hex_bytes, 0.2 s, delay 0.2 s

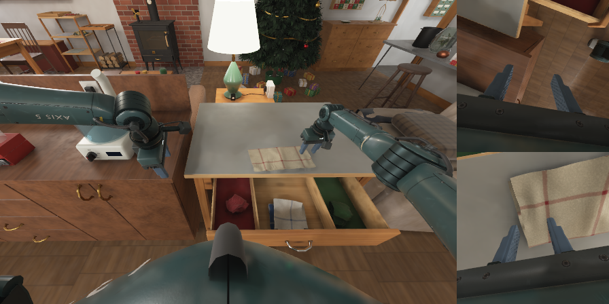R 352 521 529, -2 99 12, -99 -1 -10, 45. L -188 378 328, -2 98 21, 10 21 -97, 62. Base. Head 0 45. Camera 1320, 0 71 71, 100 0 0

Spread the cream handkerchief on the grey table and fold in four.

82B81B84D80280281397C800800800800800800705800800800800800
